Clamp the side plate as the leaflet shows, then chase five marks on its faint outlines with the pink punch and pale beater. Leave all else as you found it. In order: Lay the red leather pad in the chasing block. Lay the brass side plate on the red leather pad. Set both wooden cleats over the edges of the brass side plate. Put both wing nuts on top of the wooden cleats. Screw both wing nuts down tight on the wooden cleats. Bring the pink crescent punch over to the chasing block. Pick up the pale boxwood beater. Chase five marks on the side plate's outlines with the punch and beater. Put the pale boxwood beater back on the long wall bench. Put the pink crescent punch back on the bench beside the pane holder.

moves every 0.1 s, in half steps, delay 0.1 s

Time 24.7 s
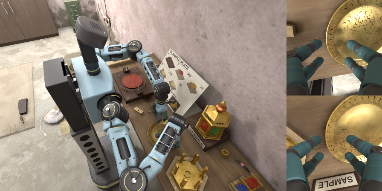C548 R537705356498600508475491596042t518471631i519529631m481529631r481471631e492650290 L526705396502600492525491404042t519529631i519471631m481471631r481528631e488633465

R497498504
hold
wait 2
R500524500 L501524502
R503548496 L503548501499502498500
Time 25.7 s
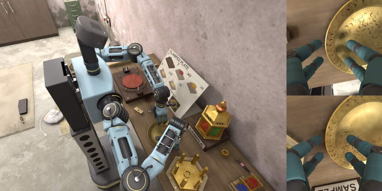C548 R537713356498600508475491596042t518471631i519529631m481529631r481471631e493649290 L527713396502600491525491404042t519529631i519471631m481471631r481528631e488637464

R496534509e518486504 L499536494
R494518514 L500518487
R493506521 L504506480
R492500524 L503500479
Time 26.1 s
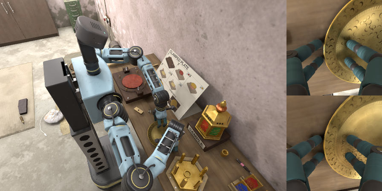C548 R537719357498600508475492596042t518471631i519529631m481529631r481471631e495647291 L527719395502600491524491403042t519529631i519471631m481471631r481528631e489641462

R494492519 L503492483
R495482512 L500482491m500502500
R495462507t500506499i500494499m500494499r500508499 L499462494i500504499
R494446505t500514497i500483496m500483496r500520496 L496446497i500507499m500506499
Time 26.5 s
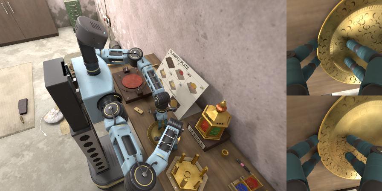C548 R537719359498600508475492596046t518467631i519529631m481529631r481467632e498647292 L528719392502600492525492403047t519529631i519466632m481466632r481528631e489641460

R496452504t500523494i500471490m500471490r500533490 L496452497i500508499m500508499
Rt500525492i500471487m500471487r500536486 L496468497i500510499m500510499
R496486504t500513497i500489496m500489496r500521493 Li500513499m500512499
Rt500508499i500502503m500502503r500514496 Li500516498m500516498
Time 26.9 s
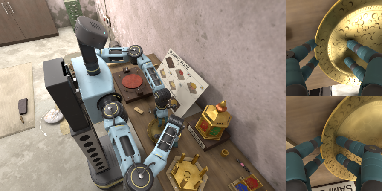C548 R536712359498600508475492596009t518480629i519506624m481506624r481481629e496647291 L528712393502600492525492403051t519529631i519462632m481462632r481528631e489638461

R496496506500500500500t500504500i500509506m500509506r500508498 Li500518498m500518498
Rt500502500i500511506m500512507r500505499 Li500520497m500519497
R495498507t500501500i500513506m500514506r500503499 Li500521497m500521497
Rt500501500i500513505m500514506r500503499 Li500522496m500521496
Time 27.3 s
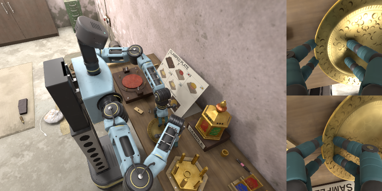C548 R537712359498600509475491596011t518479630i519507625m481506625r481479630e495647291 L528712393502600492525491403050t519529631i519463632m481463632r481528631e489638461

R493492508t500502500i500511504r500503499 L497490495i500522496m500521496
R488462517500502500500t500503499i500509503m500510503r500504499 L495458503500502500500i500521496m500520496
R483426529500504500500t500504499 L491422513500504500500m500519495
R478398536499506498500i500505502m500507502r500506499 L487392522499506498500i500519495m500518495
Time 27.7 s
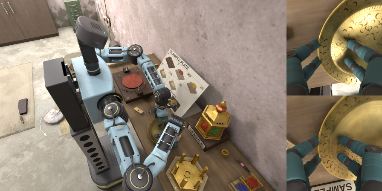C548 R536710359498600509476491596028t519472632i519516629m481514629r481472632e495647291 L528711393502600492525492403044t519529631i519469631m481469631r481528631e488637462

R475384539497508499500i500505502 L485382528497508499500
R472386546497508499500 L483382533498510501500
R468396552498508501500t500508499 L481392539498510501500
R462416562500510500500t500508499 L476408550498512501500m500516496
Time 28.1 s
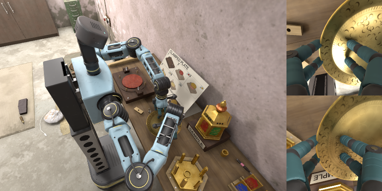C548 R533694364498600509479491597032t519469632i519517630m481518630r481469632e498645292 L526694398503600492521491403041t519529631i519472631m481472631r481528631e487628469

R456434576500512500500 L470428565498512501500i500516496
R446456592500514500500 L465450581500514500500
R439474605498516501500e586438564 L457470593500516500500e466480589
R436488613498516501500r500509499 L455482601500518500500m500515497e458486595
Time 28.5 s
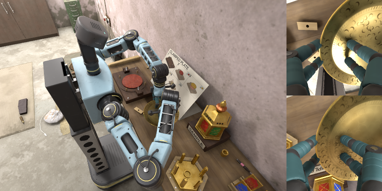C548 R528682374499600509485491598034t519468632i519518630m481519630r481468632e507640297 L522683409502600491515491402041t519529631i519472631m481472631r481528631e483623480

R433494617500516500500 L452490605498518501500e451492599
R432496617500518500500 L451494608499518503500i500515496
R431498620500518500500m500503501 L451494608501518502500
R431500620500518500500 L451496608501518502500m500514497
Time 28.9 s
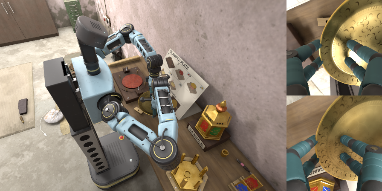C548 R518681391500600509494491599034t519468632i519518630m481519630r481467632e521629310 L516681426501600491506491401041t519529631i519472631m481472631r481528631e476621496

R431500620500518500500i500503501 L451496608500518500500
R431500620500518500500e546444658 L451496608500518500500i500514497
R432498622500518500500e530448662 L451496608500518500500
R432498622501516502500e515454663 L449496607501518502500m500513497
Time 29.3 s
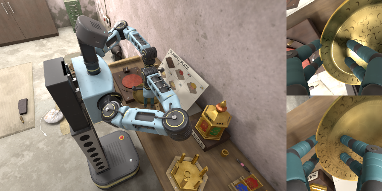C548 R508681409501600508504491600035t519468632i519518630m481519630r481468633e531619332 L509681444501600491496491400041t519529631i519472631m481472631r481528631e464623511

R432498622501516502500e501462658 L450496606501518502500
R432500622500518500500 L450496606501518502500
R432500622502518499500 L450496606500518500500i500514497m500513497
R434500623502518499500 L450496606500518500500
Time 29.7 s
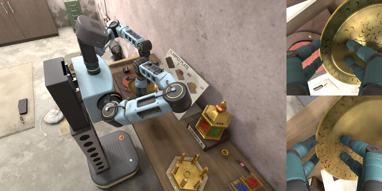C548 R497680427501600508513492599035t519468632i519518630m481519630r481467633e532612356 L502681462499600491487491401041t519529631i519472631m481472631r481528631e449626522

R433500621503518501500 L450496606501518502500m500512497
R437502619501518502500e451496630 L452500600501518502500i500513497
R439508614501516502500e444500620 L454506595501516502500
R445522604500516500500 L458520586503516501500
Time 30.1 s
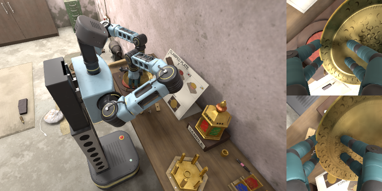C548 R487681446502600508522491597035t519468632i519518630m481519630r481468633e527611378 L495681480499600491478491403041t519529631i519472631m481472631r481528631e433631528

R452538591502514499500 L462534575503514501500
R461556578502512499500 L468554561503512501500
R468572565502510499500 L473568549500512500500
R472584556500510500500 L476582541500510500500
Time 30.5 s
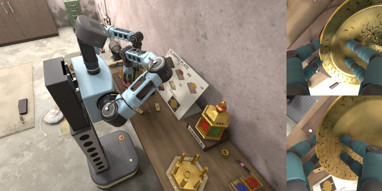C548 R478686460503600508530491595035t519468632i519518630m481519630r481467633e518613394 L489686494498600491470491405041t519529631i519472631m481471631r481528631e421635530

R476586550500508500500 L480584535500510500500m500512497e470520499
R484564535 L484562522i500512497
R493536521 L488534508
R500514509
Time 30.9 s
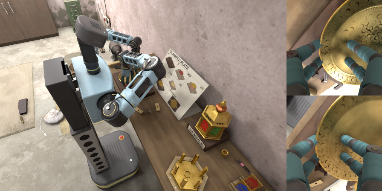C548 R473699468503600508534492594035t519468632i519519630m481519630r481467633e513620404 L486699501497600491466490406041t519529631i519472631m481471631r481528631e416639530

hold
L495498491
hold
R504500504 L496498493
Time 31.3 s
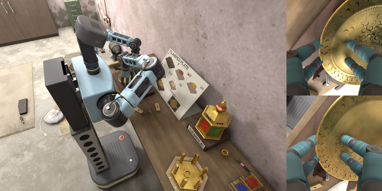C548 R473701469503600508535491593035t519468632i519519630m481519630r481468633e512621405 L486701502497600491465491407041t519529631i519472631m481471631r481528631e415639530

R505506506 L497504495
R507514505500502500500 L499512494i500511497
R507522505 L499520494m500511497
R506526504 L498524492
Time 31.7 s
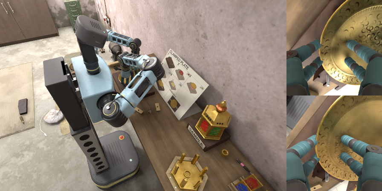C548 R473702469503600508535491593035t519468632i519519630m481519630r481468633e512621405 L486702502497600491465491407041t519529631i519472631m481471631r481528631e415640530

R506526504 L498526492
R504526503 L495524491m500511498
R504522503 L495520491
R505518502t500506500r500507499 L496516493t500503500i500508498m500508498r500504500
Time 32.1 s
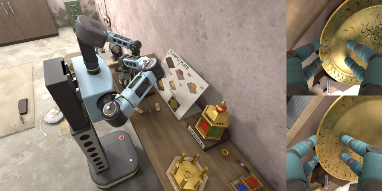C548 R473706470503600508535491593035t519468632i519519630m481520630r481468633e512623406 L486706502497600491465491407042t519529631i519471631m481471631r481528631e416640530

R503512496t500502500i500501500m500501500r500502500 L499510498
R501506488t500499500r500499500 L503504505i500507498m500507498
R498502483t500497500i500503500m500503500r500497500 L504500512m500506499
R495500480t500496499i500504500m500504500r500496499 L505498513i500503499m500503499
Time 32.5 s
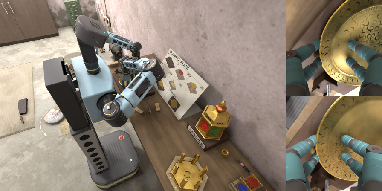C548 R473708469503600509535491593036t519467632i519520630m481520630r481467633e512624406 L486709503497600491465491407042t519532631i519473630m481473630r481532631e416641530

Rt500497500r500497500 L505498509i500501500m500500501
Rt500501500r500499500 L503498505i500494501m500494501
Rr500501500 Li500492501m500492501
R500498496 Li500493501m500493501
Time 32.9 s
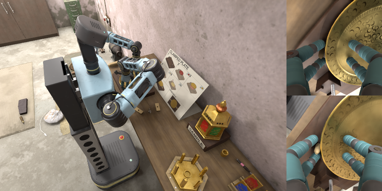C548 R473709467503600508535491593043t519464632i519523630m481524630r481464632e513624406 L487709505497600491465491407040t519532631i519476630m481475630r481532631e416641530

Li500495501
Ri500501500m500502500
Rt500501499i500507500m500507500r500502499
Ri500508501m500507501
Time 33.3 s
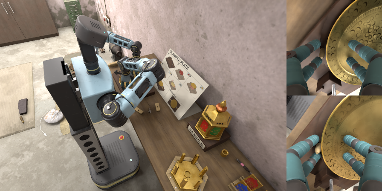C548 R473708467503600508535491593042t519466632i519524630m481525630r481465632e513624406 L487709505497600491465491407048t519532631i519468631m481469631r481532631e416641530

R500500496t500501499m500506501r500502499 L500498496
hold
R502500495
Ri500501500r500501500 L500498496
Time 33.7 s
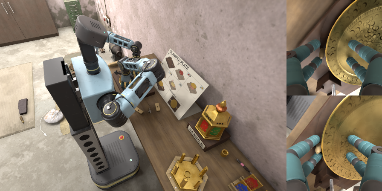C548 R473709467503600508535491593047t519468631i519531631m481531631r481467631e513624406 L487709505497600491465491407048t519532631i519468631m481468631r481532631e416641530

hold
L498498496
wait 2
R502452495500502500500t500505500i500495500m500496500r500505500
R512412487500508500500
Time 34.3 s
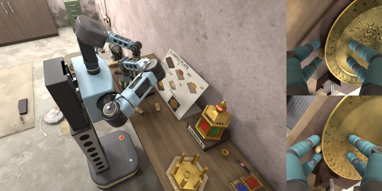C548 R473709466503600508535491593048t519468631i519532631m481531631r481468631e513624405 L487708504497600491465491407048t519532631i519468631m481468631r481532631e416641530

R543396465501526502500t500501500i500499500m500499500r500502500
R574412438500544504500t500509498i500487497m500486497r500514497
R603438416498562505500t500501500i500499500m500499500r500502500e563458394
R620460406496570506500t500509498i500488497m500488497r500513497e561466382
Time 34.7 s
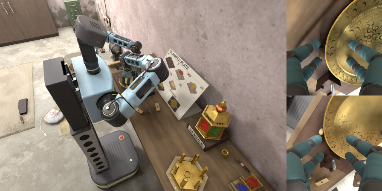C548 R478695463503600508545491589039t519472631i519527631m481527631r481473631e518617398 L487708504497600491465491407048t519532631i519468631m481468631r481532631e416641530

R627478400496576506500t500497501i500504501m500504501r500495501e555474378
R628490398494576505500m500504501e548486377 L499490498t500495500i500505500m500505500r500495500
R622506400494576505500r500493501e541496385 L499452494
R616520406494572505500e533506396 L499414480502502499500t500498500i500501500m500501500r500499500
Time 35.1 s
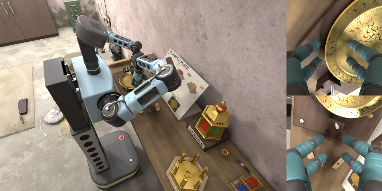C548 R498690448503600506576494565033t519475631i519523630m481524630r481476631e528613378 L487708504497600491465491407047t519531631i519469631m481469631r481532631e416641530

R605542416494566505500e527516415 L500404442502506499500t500492498i500513497m500513497r500487498
R594558424495558503500 L501418399504512498500t500499500i500501500m500502500r500499500
R583574434495552503500 L500442363504516498500t500491498i500513497m500514497r500487497
R573578441495546503500 L500460345504518498500t500503501i500496501m500496501r500504501e594466491
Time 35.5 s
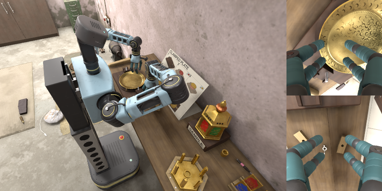C548 R515695435501600503594498533038t519473631i519526631m481527631r481473631e533614363 L487695497498600492463492408032t519525630i519477630m481477630r481523630e418638530

R552560456496534502500 L500476336504518498500e613466483
L498486333504518498500e629462471
L498494331504518498500
L496502332504518498500
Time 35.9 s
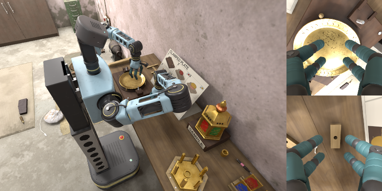C548 R525706427499600500599501513038t519473631i519527631m481527631r481473631e535619358 L488690473499600496454495411036t519527631i519474631m481475631r481526631e434632528

L497512338502518499500
L499526346502518499500m500499500
L499544360501516497500e625498406
L498560371501516497500
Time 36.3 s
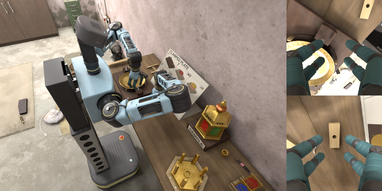C548 R525706427500600500599500512038t519473631i519527631m481527631r481473631e535619358 L488692448499600499445498416038t519527631i519473631m481474631r481527631e458628518

L498572380501514497500
L496574390501512497500
L496556421
L496534453499506498500
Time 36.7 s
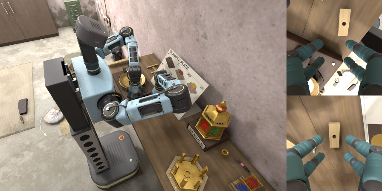C548 R525706427500600500599500512038t519473631i519527631m481527631r481473631e535619358 L489702429499600501439500421038t519527631i519473631m481473631r481527631e475631501

L497514481
hold
hold
hold
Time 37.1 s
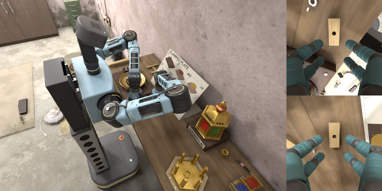C548 R525706427500600500599500512038t519473631i519527631m481527631r481473631e535619358 L489706423500600501437501422038t519527631i519473631m481473631r481527631e479633496

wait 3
R496500502 L498500501
hold
hold
R498498501
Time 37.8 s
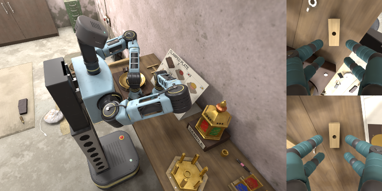C548 R525706427500600500599500512038t519473631i519527631m481527631r481473631e535619358 L489706423500600500437500422038t519527631i519473631m481473631r481527631e479633496

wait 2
R498526510 L504526496
R498552519499498498500 L511552490
R496570520 L511570490
R498570514t500505500i500495500m500495500r500505500e506532538 L508570494t500495500i500505500m500505500r500495500
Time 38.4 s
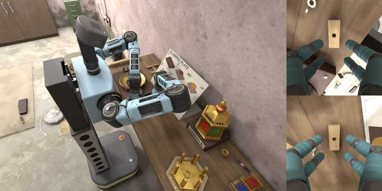C548 R525709428500600500599500512038t519473631i519527631m481527631r481473631e535621360 L489709423500600501437500422038t519527631i519473631m481473631r481527631e480635495

R496554506 L501554497
R496534502t500505500m500495500r500505500 L497536499t500495500m500505500r500495500
R496516500t500505500i500495500m500495500r500505500 L497518499t500495500i500505500m500505500r500495500
Rt500505500i500496500m500495500r500505500 Lt500495500i500504500m500505500r500495500
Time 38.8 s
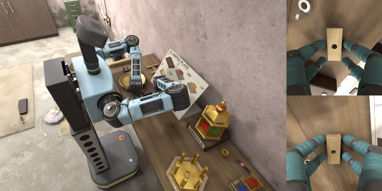C548 R525719430500600500599500513029t519477631i519522631m481523631r481477631e536625365 L491719422500600501437500422029t519523631i519477631m481477631r481523631e481639493

Rt500505500i500496500m500495500r500505500 Lt500495500i500504500m500505500r500495500
Rt500501500i500499500m500499500r500501500 Lt500501500i500499500m500501500r500498500
Rt500506498i500491497m500490497r500509497 Lt500495498i500509497m500509497r500491497
Rt500512495i500481493m500481492r500518493 Lt500489496i500518493m500518493r500483493
R499496498t500516493i500475489m500475489r500524489 L498496501t500484493i500525489m500525489r500476489
R499490498 L498490501t500485494i500523490
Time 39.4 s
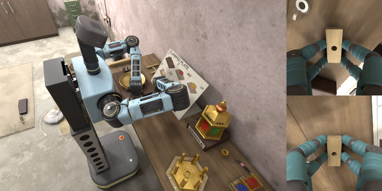C548 R525720430501600500599500513021t519482631i519519631m481519631r481481631e536626365 L491720422500600500437500422021t519519631i519481630m481481631r481519631e481640493

R497480499 L497480499m500523490
R497470499 L497472499
R498458501 L497458499
R498450501 L498452501
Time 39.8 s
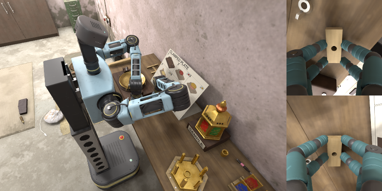C548 R525717430501600500599500512020t519483630i519519631m481518631r481482630e536625364 L490717422500600500437500422020t519518630i519481630m481482631r481518630e481639493

R498460501 L498460501
hold
L497490499498500501500
hold
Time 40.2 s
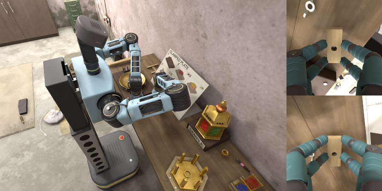C548 R525711430501600500599499513020t519483630i519519631m481518631r481482630e536622362 L490711422500600500437500422020t519518630i519481630m481482631r481518630e480636494

hold
hold
R497498499 L485458523500482500500
L472416550500464500500
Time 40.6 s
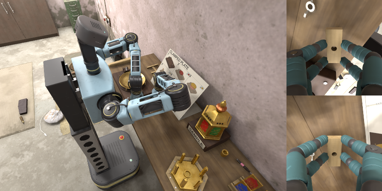C548 R525711430500600500599500513020t519483630i519519631m481518631r481482630e535622362 L490711422500600500437500422020t519518630i519481630m481482631r481518630e480636495

L464392576502446499500
L465396594502430499500
L474422616501410502500
L483448636501390502500e372474605
